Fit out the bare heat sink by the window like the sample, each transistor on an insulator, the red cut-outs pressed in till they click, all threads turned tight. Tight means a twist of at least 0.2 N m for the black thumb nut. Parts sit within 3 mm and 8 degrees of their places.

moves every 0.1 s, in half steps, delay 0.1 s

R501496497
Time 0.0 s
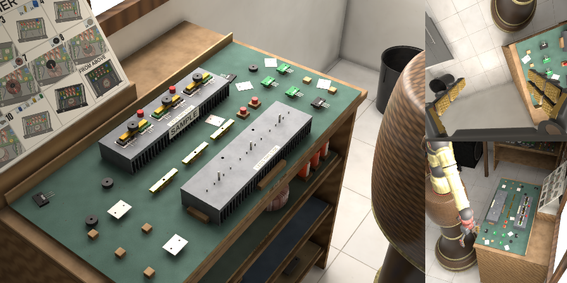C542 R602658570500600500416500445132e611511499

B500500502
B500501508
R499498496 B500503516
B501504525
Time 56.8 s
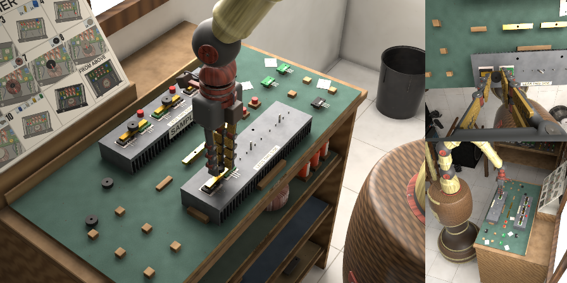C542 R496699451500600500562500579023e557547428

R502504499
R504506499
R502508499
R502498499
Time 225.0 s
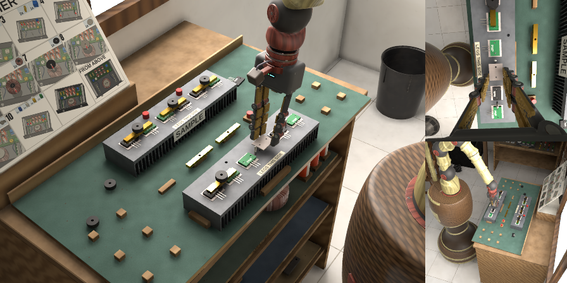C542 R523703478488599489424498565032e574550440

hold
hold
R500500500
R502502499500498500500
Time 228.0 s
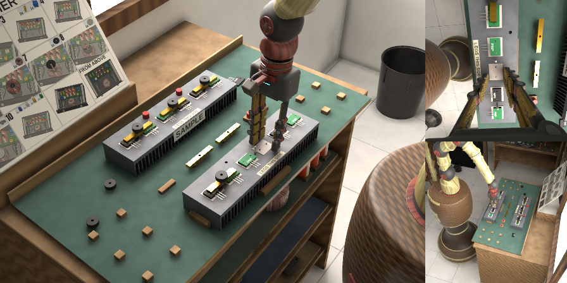C542 R523705478494600494423499564037e571550440

R498452529502516499500
R495448553502528499500
R489454582501542497500
R487466598501552497500
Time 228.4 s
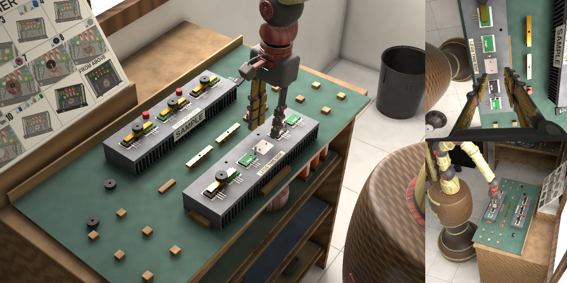C542 R522696487494600496436499577044e574548440

R486478607501558497500
R484486607503560497500
R484492607502560495500
R484498607503560497500
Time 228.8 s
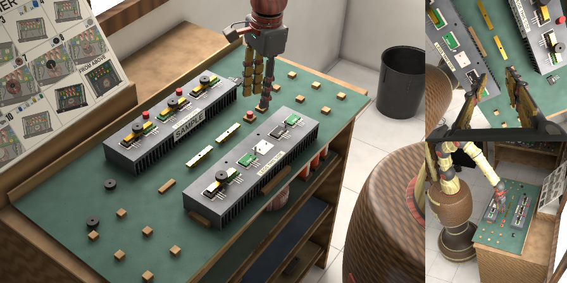C542 R519693507495600498467500595044e569552451

R486506607501558497500
R486514607501558497500
R485522605501558497500
R485530603503556497500
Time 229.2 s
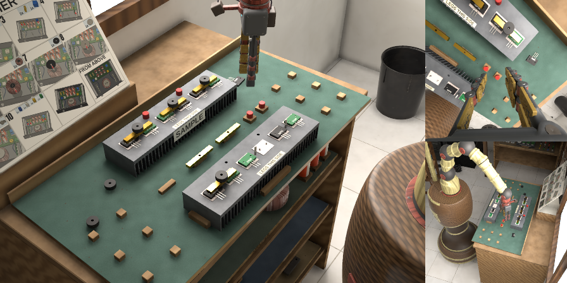C542 R515695529497600499508501600044e564560465

R485540598501554497500
R487550591501550497500
R491560570501540497500
R494562550502528499500
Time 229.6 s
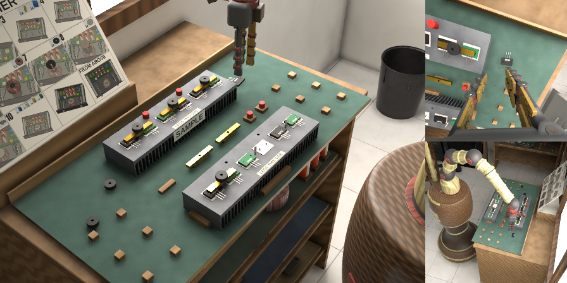C542 R512704549500600499544501590044e558574480

R497550525503516501500
R499534509
R500516500503502501500
hold
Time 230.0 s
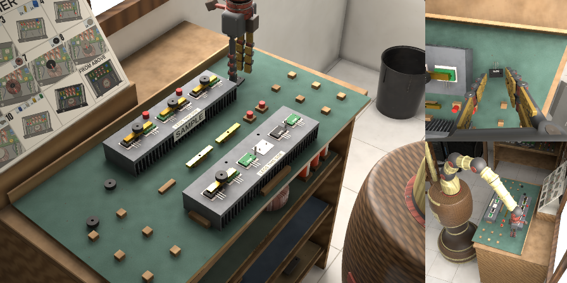C542 R511715554500600499553501585044e556580484

hold
hold
hold
R502502499
R502508499
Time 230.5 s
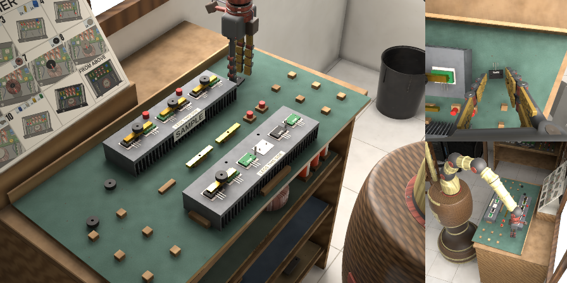C542 R511715554500600500553500585044e556580484

R502510499
R502506499
R503504497
R503504497
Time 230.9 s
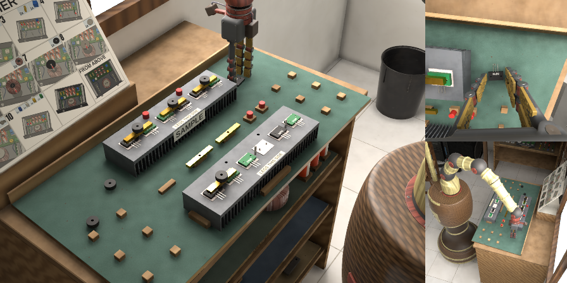C542 R511717554500600500553500585044e555581485

R503502497
hold
R504498499500500500460
R504498499500500500460
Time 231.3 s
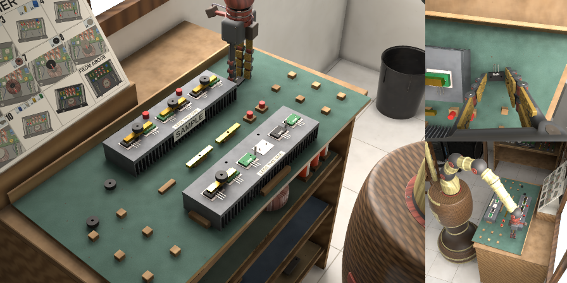C542 R511718554500600500553500585044e555582485

R502496499500500500460
hold
R502496499500500500460
R503498497500500500463
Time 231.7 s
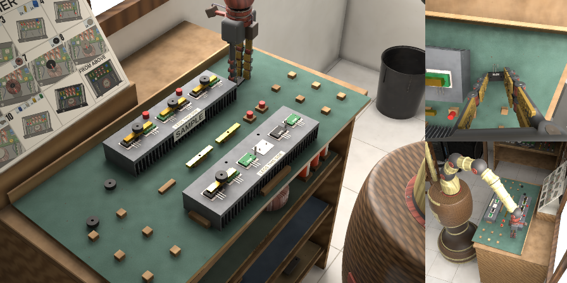C542 R511718554500600500553500585036e555582485

hold
hold
hold
hold
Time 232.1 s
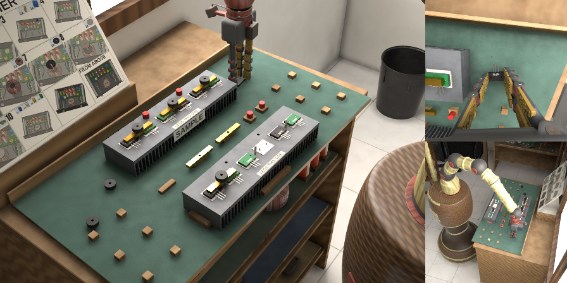C542 R511718554500600500553500585035e555582485

R502482499
R503464497500498500500
R503436490503490501500
R506420476500474500500
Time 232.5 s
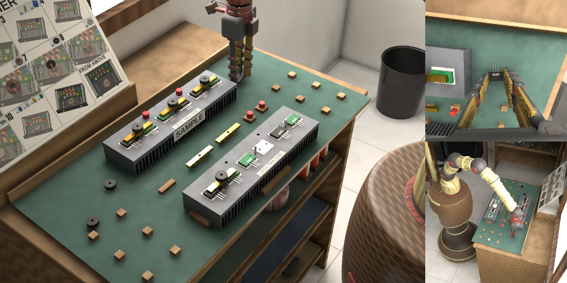C542 R511712553500600500551500586035e556578483

R507416452500448500500
R511428429500424500500
R512446416500412500500
R512458416497408499500
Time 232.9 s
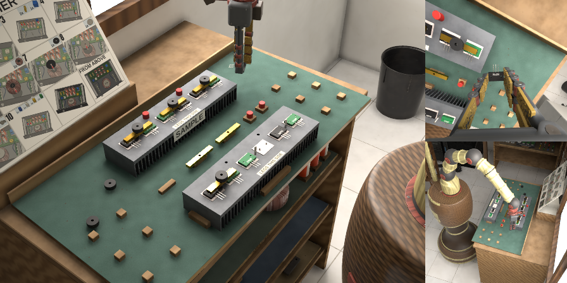C542 R513697538500600501499499600035e561565471

R513468418497408499500
R513474418497408499500
R513480413497408499500
R511482414500408500500
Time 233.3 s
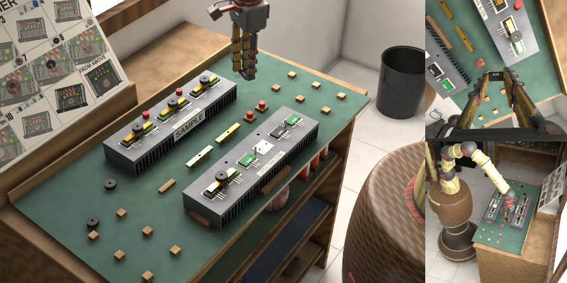C542 R515693522500600501438500579035e565556459

R512486416500408500500
R514490415497408499500
R513492418497408499500
R513496418497408499500
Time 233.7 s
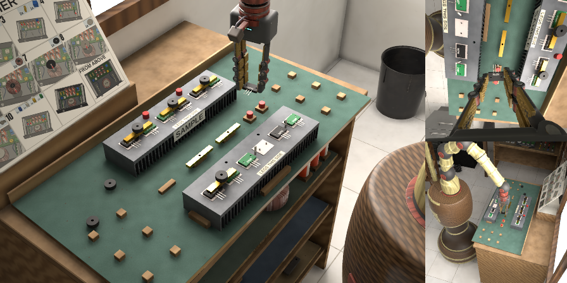C542 R517691507500600501406500533035e568551449

R512498416498408501500
R514502415498408501500
R514504415498408501500
R512510416498410501500
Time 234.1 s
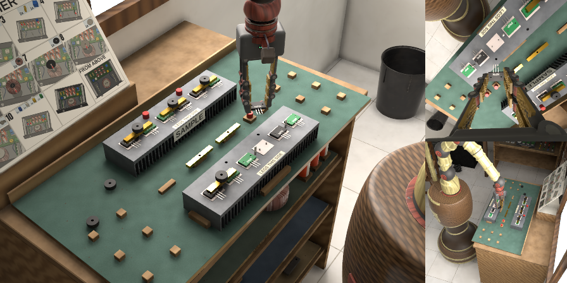C542 R519692490500600500405500470035e572547440

R511514425498418501500
R509520436500428500500
R508522454500450500500
R506522472498470501500
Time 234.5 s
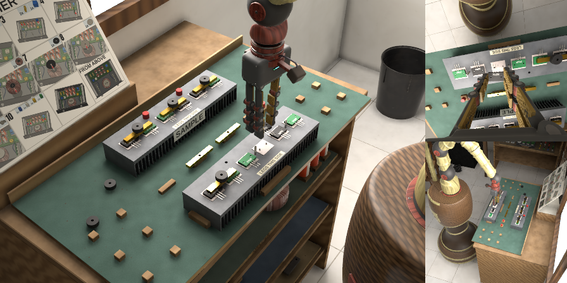C542 R521696476500600501431500428035e573546434

R504512488498488501500
hold
R502496499500500500500
hold
hold
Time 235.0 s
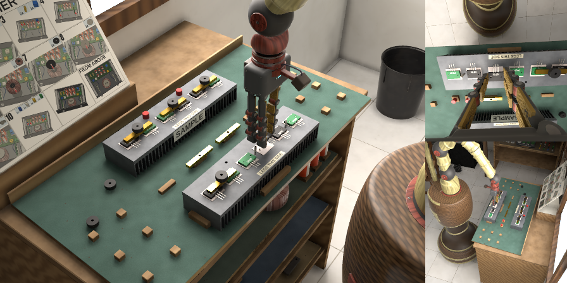C542 R521698475500600500435499424035e572547435

R502498499
R502502499502500499500
R502506499
R501508497502500499500
R502508499
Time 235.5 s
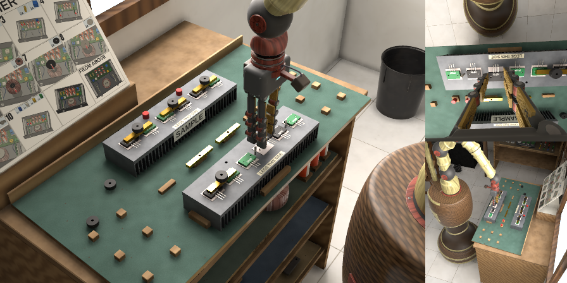C542 R521700475500600500435500424035e571548435

R504508499
R504508499
R504508499
R502508499
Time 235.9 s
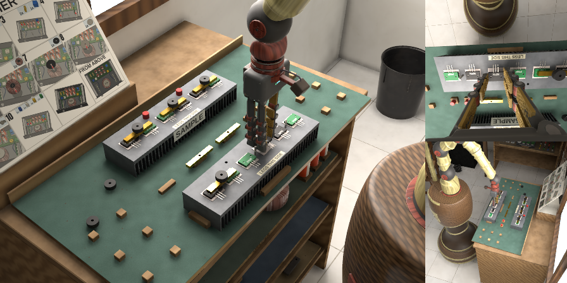C542 R521702475500600501435501424035e570549436

R502508499
R502506499
R502506499
R502504499
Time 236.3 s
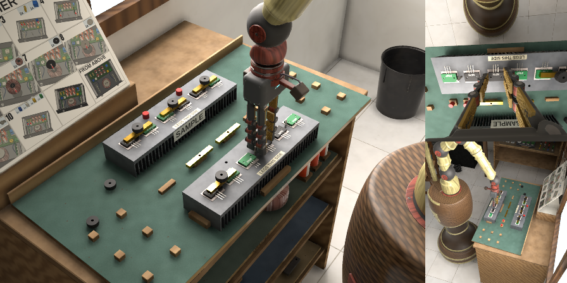C542 R521704475500600501435501424035e568550437

R501502497
hold
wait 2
R504500499500500500510
R504500499500500500506
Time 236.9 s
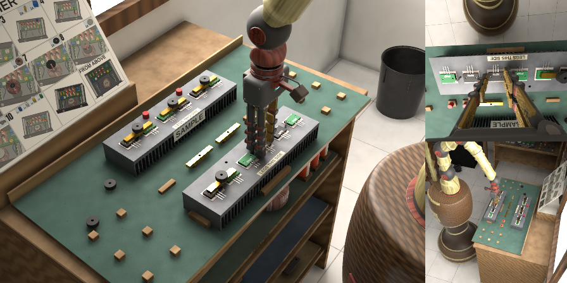C542 R521705475500600501435501424035e568550438

hold
hold
R502496499
hold
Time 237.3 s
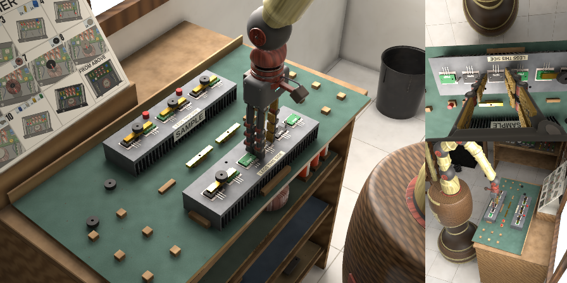C542 R521705475500600501435501424041e568550438

hold
hold
R502482499
R502464499500498500500
R499442503500494500500
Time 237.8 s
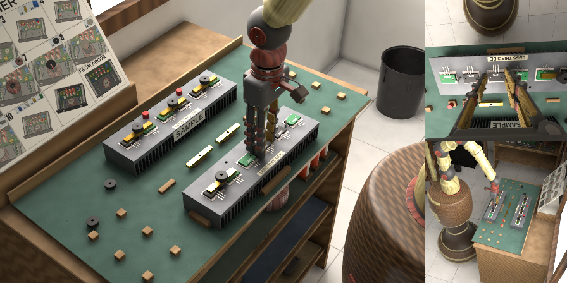C542 R521703475500600501435501424041e570549436

R496434506500484500479
R483452522500456500500
R473480536500428500500
R466504546500412500500
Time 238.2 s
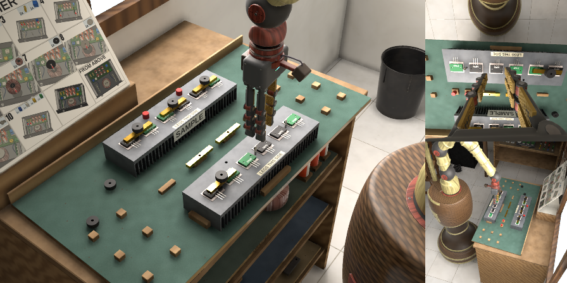C542 R519693478500600501453501412041e572546435

R463512549500410500500
R464516546501410502500
R466520544501408502500
R467528543501408502500
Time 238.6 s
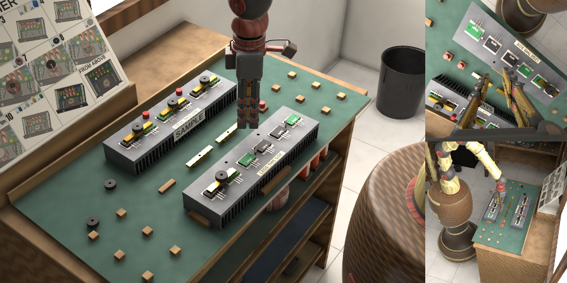C542 R511696488500600500514500401023e565551443

R467538543500410500500
R472548539501422502500
R478554530501436502500
R488548518501458502500
